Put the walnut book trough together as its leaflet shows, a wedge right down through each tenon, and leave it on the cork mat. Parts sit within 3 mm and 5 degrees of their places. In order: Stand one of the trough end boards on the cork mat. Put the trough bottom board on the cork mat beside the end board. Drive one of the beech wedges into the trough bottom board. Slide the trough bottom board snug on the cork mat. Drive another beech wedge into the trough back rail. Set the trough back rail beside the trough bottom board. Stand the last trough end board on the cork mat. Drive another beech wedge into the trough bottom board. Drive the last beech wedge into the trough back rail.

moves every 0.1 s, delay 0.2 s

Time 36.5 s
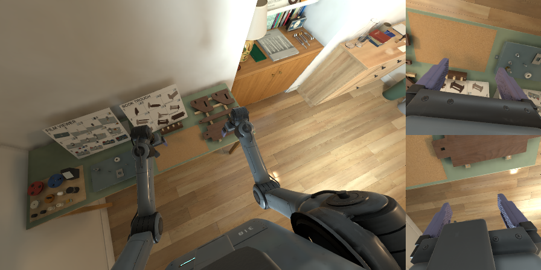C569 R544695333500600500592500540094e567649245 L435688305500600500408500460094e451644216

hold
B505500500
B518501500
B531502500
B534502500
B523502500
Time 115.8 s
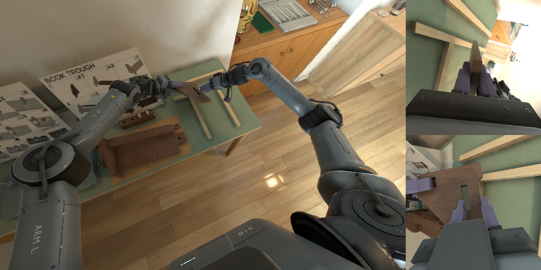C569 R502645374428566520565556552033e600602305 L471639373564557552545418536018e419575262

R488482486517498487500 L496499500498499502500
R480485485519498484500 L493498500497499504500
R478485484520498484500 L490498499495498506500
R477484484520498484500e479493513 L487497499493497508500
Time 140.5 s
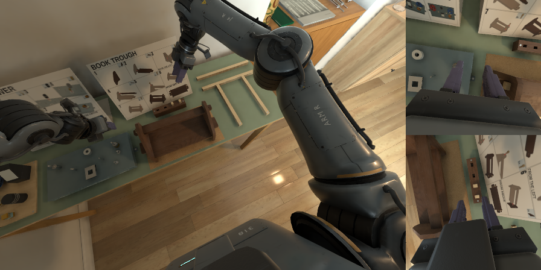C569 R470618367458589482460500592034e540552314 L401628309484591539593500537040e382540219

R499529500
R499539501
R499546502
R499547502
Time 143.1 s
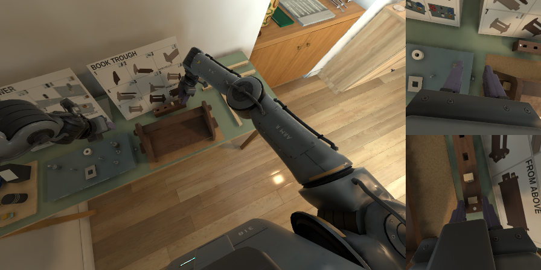C569 R469662367458589482461500592034e531579310 L401628309484591539593500537040e382540220

R500500500501501500466
hold
hold
hold
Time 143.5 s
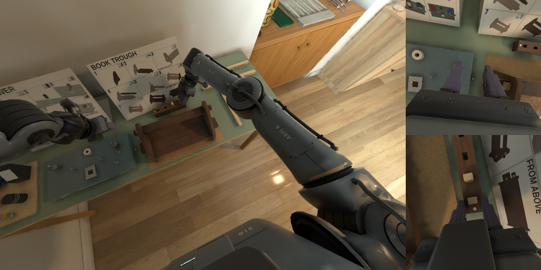C569 R469662367458589483461500592034e532579311 L401628309484591539593500537040e382540219

hold
hold
hold
hold
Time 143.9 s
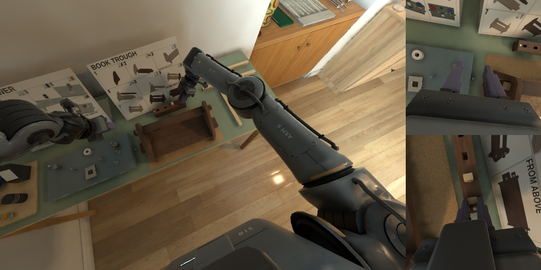C569 R469662367457589483461499592017e532579311 L401628309484591539593500537040e382540220

R500497500
R500493500
R500486500
R502480500
R508477501
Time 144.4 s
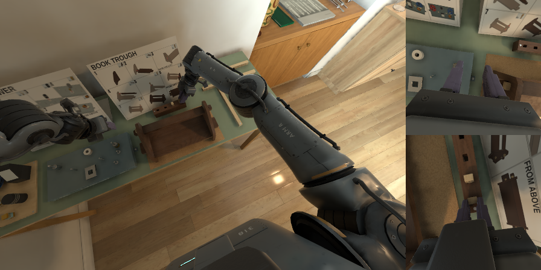C569 R469660367458589483461499592017e533578311 L401628309484591539593500537040e382540220

R515478501
R528481500
R542486500
R551489501
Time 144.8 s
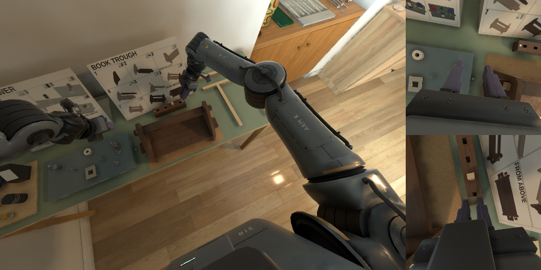C569 R476650367458589483462499592017e546570317 L401628309484590539593500537040e382540219

R555492500499500500500
R555494498499501500500
R553496495
R548497485e555496494
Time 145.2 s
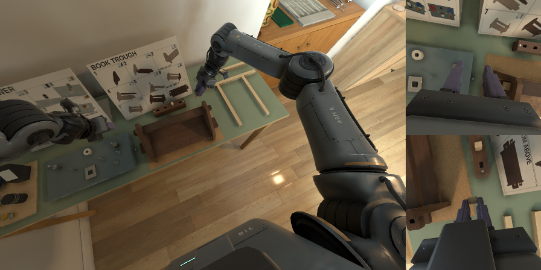C569 R496646368457589483462499592017e566568320 L401628309484591539593500537040e382540219

R541498473
R532499461
R524501453
R513502452498500500500
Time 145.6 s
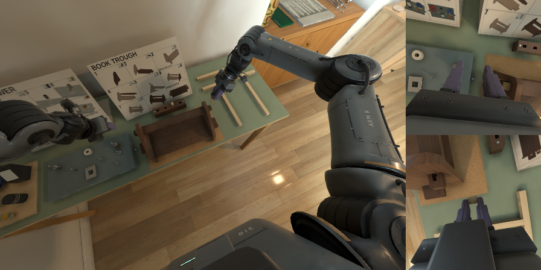C569 R516645359457589484463499593017e592567317 L401629309484591539593500537040e382540219

R503502456
R491502464497499499500
R483503473495499499500e494499502
R481503482496500499500e489500506
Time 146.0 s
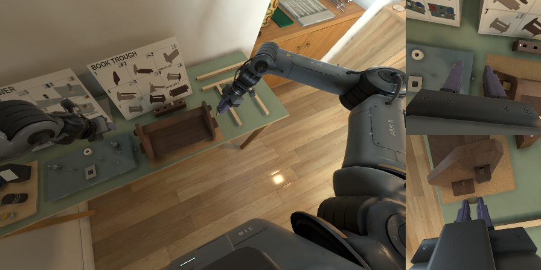C569 R520646338458589482463502593017e609570310 L401629309484591539593500537040e382540220

R484502488497500500500
R490503493
R495502497499500500500
hold
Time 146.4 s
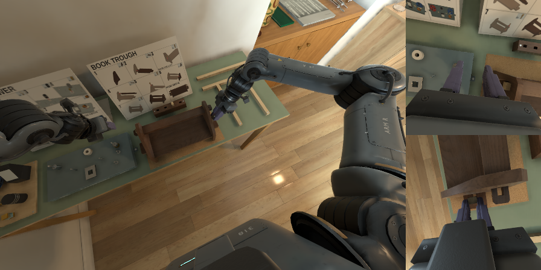C569 R513647332459588477462506592017e606570312 L401628309484591539593500537040e382540220

R499500500
hold
hold
hold
R500503500501500498500
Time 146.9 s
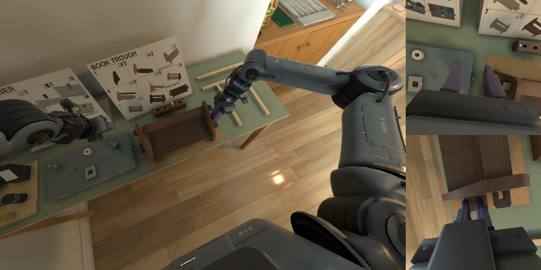C569 R513647331459588477463507592017e605570312 L401628309484591539593500537040e382540219

R500505501501500497500
R500504500501500498500
R500504500
hold
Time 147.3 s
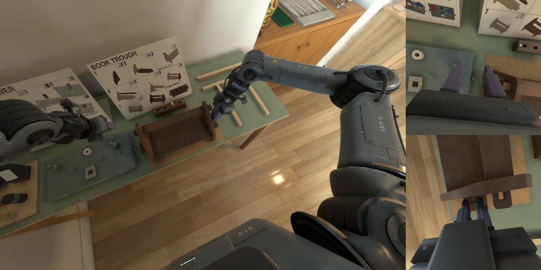C569 R513649332461589478463507593017e604570313 L401628309484591539593500537040e382540219

R500502500
R499502501
R499503502500500499500
R499503502
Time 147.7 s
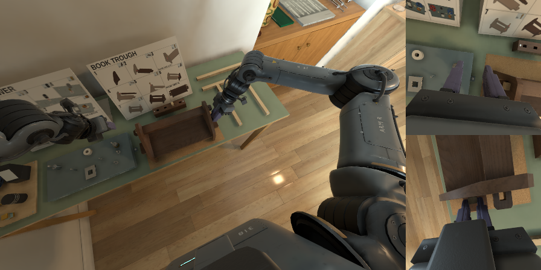C569 R513649332461589478463507592017e603571313 L401628309484591539593500537040e382540219

R499503502501500500500
R500504501503500501500
R500504498505500501500
R501502497505500501500
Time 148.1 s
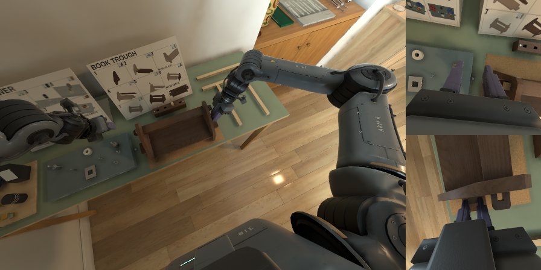C569 R512650332461590478462506592017e603571313 L401628309484591539593500537040e382540219

R501502498503500502500
R501504499502500501500
R500505499
R499506499
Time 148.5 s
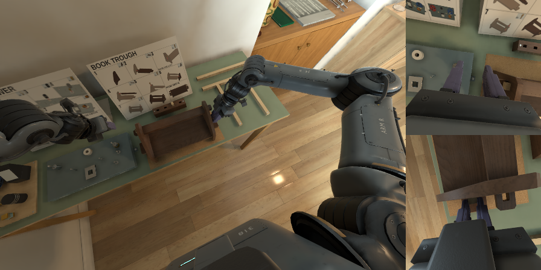C569 R513651331460590483462500593017e606571312 L401628309484591539593500537040e382540219

R500506500
R500506500
R500505500
R500505500500500499500
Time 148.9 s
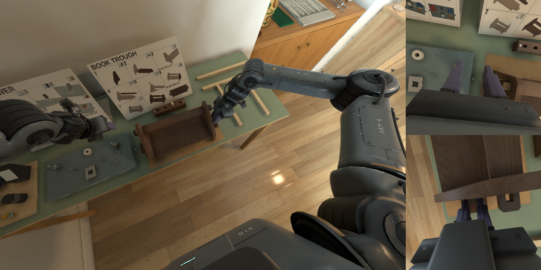C569 R513654331460590484462500593017e606573312 L401628309484591539593500537040e382540219

R500506500
R500506500
R500506500
R501505500
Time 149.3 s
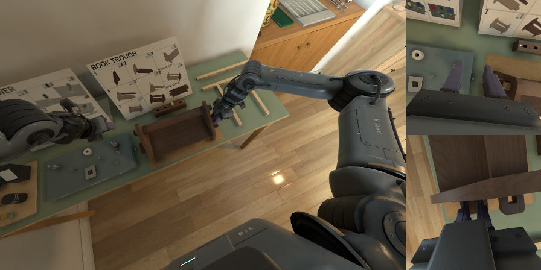C569 R513656331461591484462500593017e605574312 L401628309484591539593500537040e382540219

R501504500
hold
hold
R501502500500500500517
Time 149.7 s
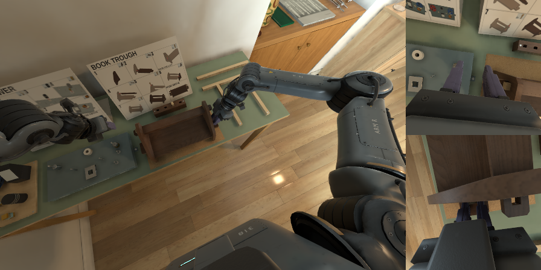C569 R513658331460590484462500593017e605575312 L401628309484591539593500537040e382540219

hold
hold
hold
hold
hold
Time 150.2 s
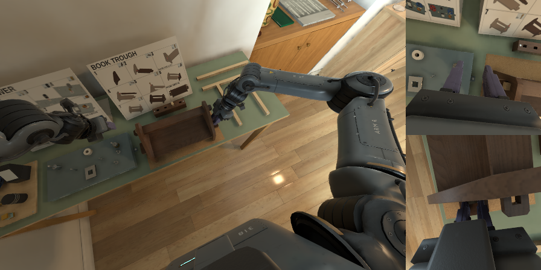C569 R513658331460590484462500593031e605575312 L401628309484591539593500537040e382540219

R500501500
R501500501
R504497502
R510491506
R515485510
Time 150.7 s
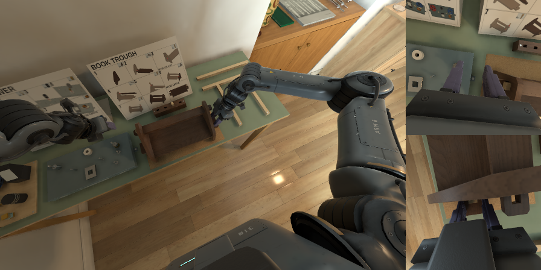C569 R513658331460590484462500593034e605575312 L401628309484591539593500537040e382540220

R518483518
R516483527
R506486536e488488506
R496489541
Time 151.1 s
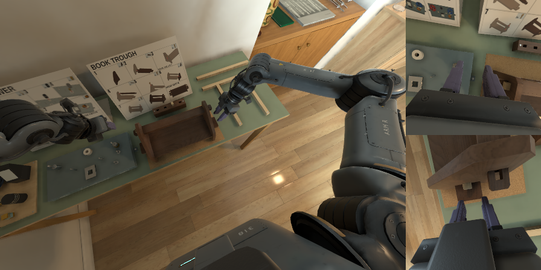C569 R520651338460590484462500593034e608572310 L401628309484591539593500537040e382540219

R484491543
R475493541
R467494534
R461495527
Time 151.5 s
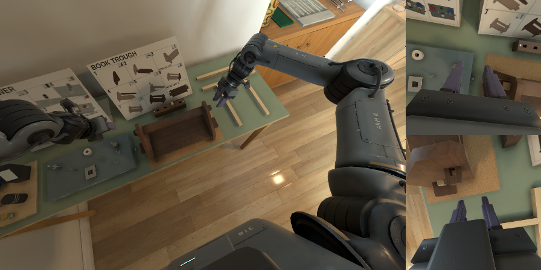C569 R516647355460590483462500593034e598568315 L401628309484591539593500537040e382540220

R456498519
R452500512501499501500
R450502506
R450504503500500501500
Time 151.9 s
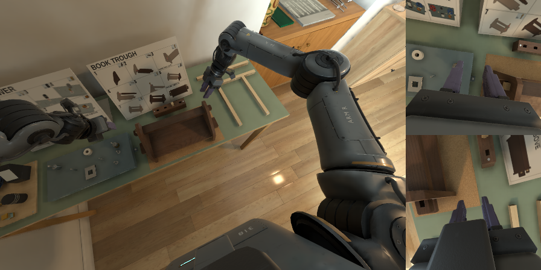C569 R498645366460590483462500592034e574567320 L401628309484591539593500537040e382540220

R449506499500499501500
R451509496500499501500e441506485
R455512494e445509481
R461512493500499501500e452512479
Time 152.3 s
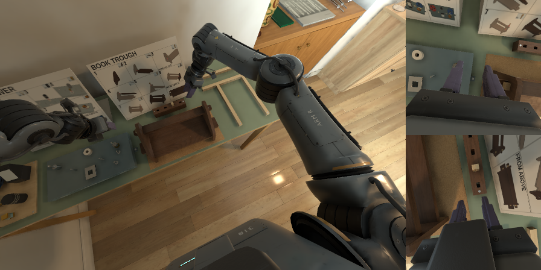C569 R476647366459589482460500592034e549568318 L401628309484591539593500537040e382540220

R472509494
R483505497
R492503499
hold
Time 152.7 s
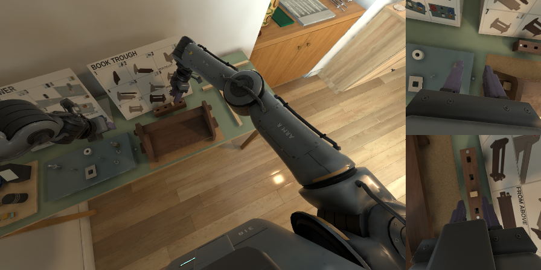C569 R460652363458589481459500591034e527573309 L401628309484591539593500537040e382540220

hold
hold
R500503500
R500506500
R499510499500501501500
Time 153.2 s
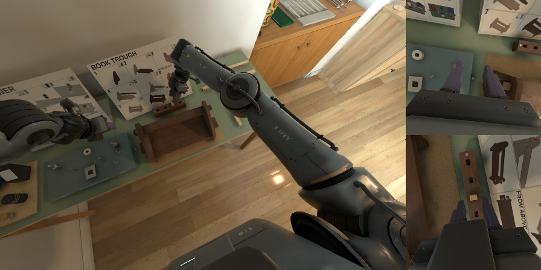C569 R460652363458589482459500591034e526573308 L401628309484591539593500537040e382540220

R498513499
R498515499499501500500
R498515499499501500500
R498513499
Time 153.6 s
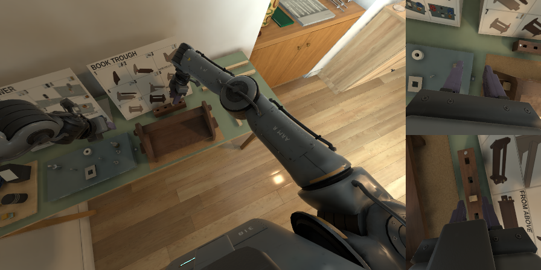C569 R459656363457589482460499592034e526576308 L401628309484591539593500537040e382540219

R499509500
R500507500
R500504500
hold
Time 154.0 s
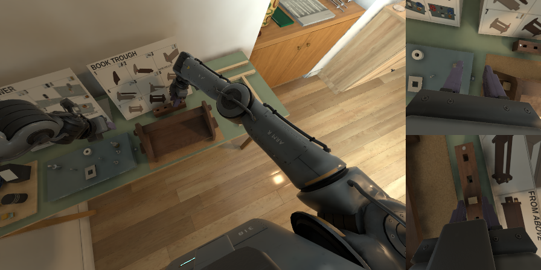C569 R459662363457589482461500592034e525580306 L401628309484591539593500537040e382540220

hold
hold
R500501500500500500466
hold
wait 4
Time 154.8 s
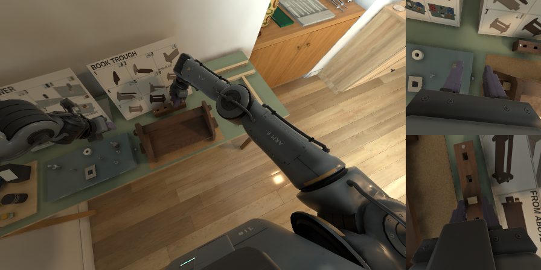C569 R459662363457589482461500592027e525581306 L401628309484591539593500537040e382540219

hold
hold
hold
hold
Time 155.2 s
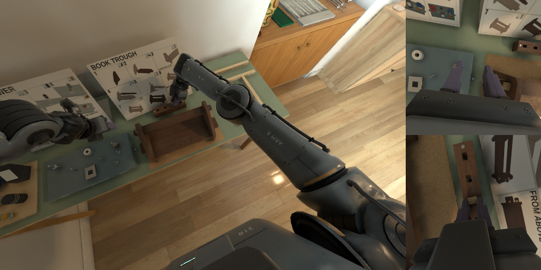C569 R459662363457588482461500592017e525581306 L401628309484591539593500537040e382540219

R500498500
R500494500
R500486501
R501480501
R506476501e507484506
R512473500e519480513
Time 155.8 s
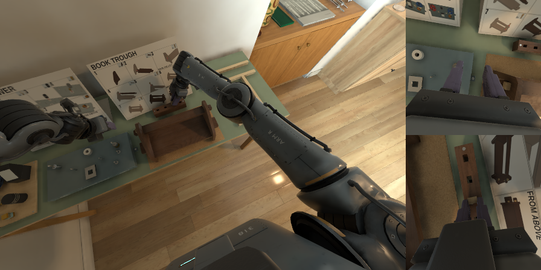C569 R459659363457588482461500592017e525578307 L401628309484591539593500537040e382540220

R523472499e541479523
R533471500e558480526
R541471500500501500500e566485522
R546471498
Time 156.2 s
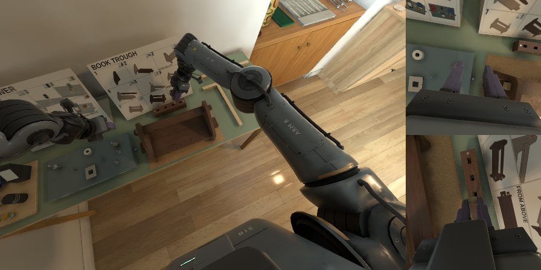C569 R464648363457589482461500592017e535570313 L401628309484591539593500537040e382540219

R548472498
R548473498499500499500e551484504
R547476496e549480500
R546478493e548482496
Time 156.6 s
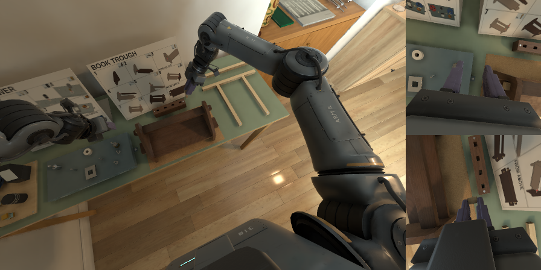C569 R486634363457589483462499593017e569562320 L401628309484591539593500537040e382540219

R541485484499501500500e549487492
R535492476498501500500e547495490
R523500470496500501500e538504491
R512505469495499501500e526506493
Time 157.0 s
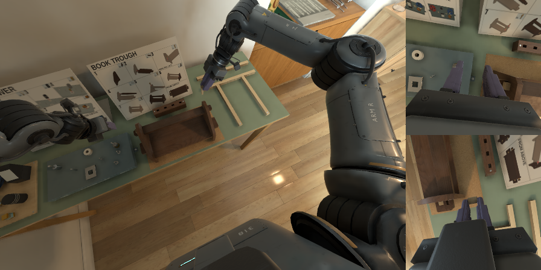C569 R505626358457589483463500593017e591557317 L401628309484591539593500537040e382540219

R503507474495499501500
R498506482496500501500
R496505490497500501500
R497503495
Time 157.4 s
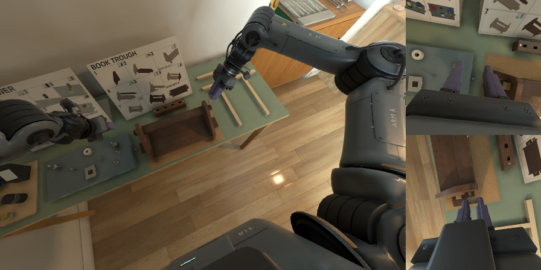C569 R510627347456587478463505593017e598559315 L401628309484591539593500537040e382540219

R498501499
hold
hold
hold
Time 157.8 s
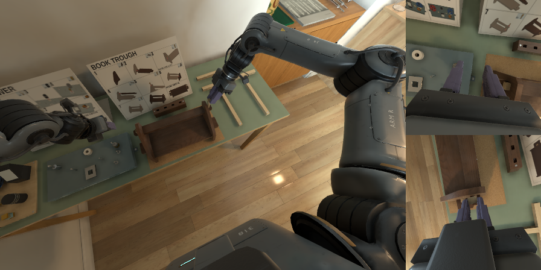C569 R509628344456586476463507593017e598560315 L401628309484591539593500537040e382540219

R499500500
R498502499501500499500
R497504499
R498504499
R499503499
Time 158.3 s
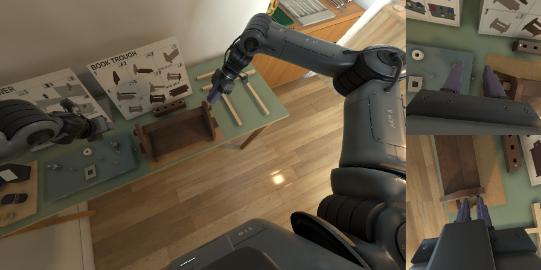C569 R508629344456587476463507593017e598560315 L401628309484591539593500537040e382540219

R500503500
hold
R500502502501500499500
R499502502
